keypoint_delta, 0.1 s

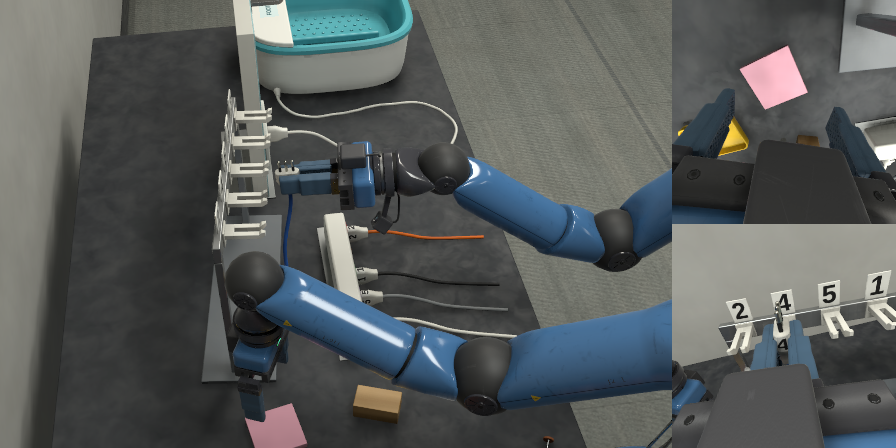R -81 857 960, -100 7 -1, -1 0 100, 13. L -115 1068 755, 0 100 0, 27 0 96, 94. Camera 1180, -1 70 71, 100 1 0

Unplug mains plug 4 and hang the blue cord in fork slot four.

R478501499500499513500499487 L499500500
